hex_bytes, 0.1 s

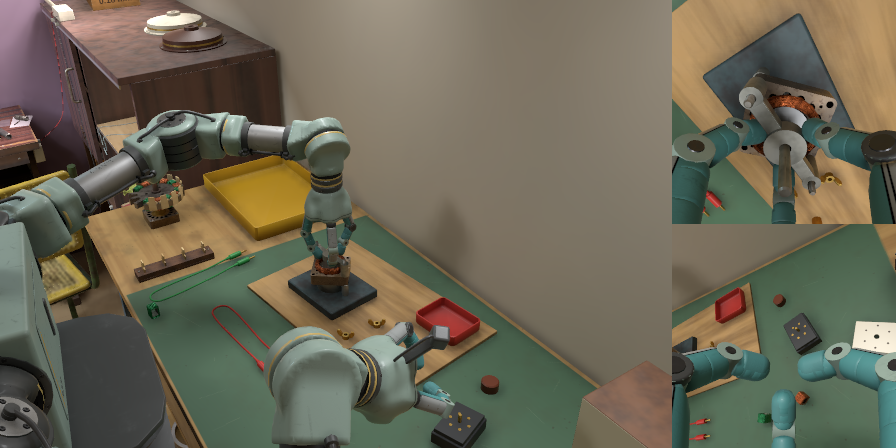R 83 576 593, 51 62 60, -6 72 -69, 24, tips 0 -20 133, 17 10 132, -17 10 132. L -37 700 1080, 0 100 0, 78 0 62, 31, tips 0 24 147, 18 -12 148, -21 -12 146. Base. Camera 804, -2 51 86, 100 4 0

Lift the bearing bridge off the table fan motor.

800800800800800800D49800800800800800800800800800800800800800800800EA88007677C07548697928B2867799800800800
